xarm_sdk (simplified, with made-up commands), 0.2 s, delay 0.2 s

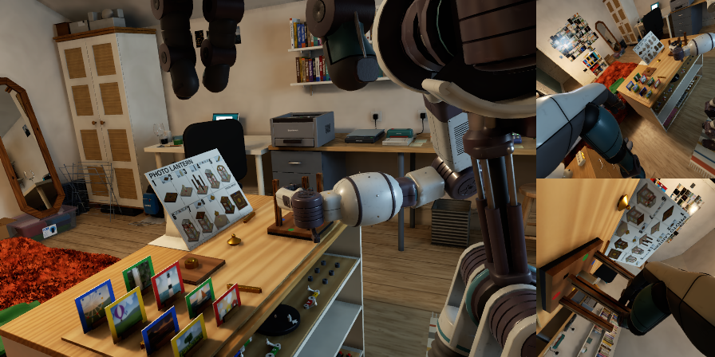R 325 -584 177, -34 -94 1, 94 -34 -3, 13, tips 22 40 153, 33 73 154, 9 72 154. L 247 454 572, 0 0 -100, -71 70 0, 119, tips 22 14 152, 30 -130 154, 6 -130 154. Base. Camera 202 705 568, 17 -95 -25, -98 -16 -8
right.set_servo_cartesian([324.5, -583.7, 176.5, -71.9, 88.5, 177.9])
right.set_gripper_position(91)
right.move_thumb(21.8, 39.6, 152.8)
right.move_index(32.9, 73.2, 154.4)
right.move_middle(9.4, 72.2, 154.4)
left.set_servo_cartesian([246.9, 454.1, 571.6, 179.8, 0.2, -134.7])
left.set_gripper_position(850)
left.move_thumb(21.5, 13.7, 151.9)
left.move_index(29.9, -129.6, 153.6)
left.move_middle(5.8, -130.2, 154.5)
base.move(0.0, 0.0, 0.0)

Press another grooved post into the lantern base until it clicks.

right.set_servo_cartesian([325.2, -584.4, 175.0, -93.1, 87.4, 157.8])
right.set_gripper_position(0)
right.move_thumb(22.7, 55.8, 148.1)
right.move_index(32.4, 66.0, 152.3)
right.move_middle(8.6, 63.4, 150.5)
left.set_servo_cartesian([247.0, 454.1, 571.9, 179.8, 0.2, -134.7])
base.move(-0.2, 0.0, 0.0)
